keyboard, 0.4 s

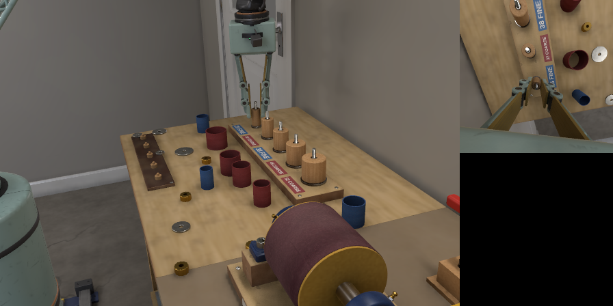R 46 423 1242, 0 100 0, -100 0 5, 24. Base. Camera 1300, -3 41 91, 100 6 0

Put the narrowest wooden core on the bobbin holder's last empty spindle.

> z38
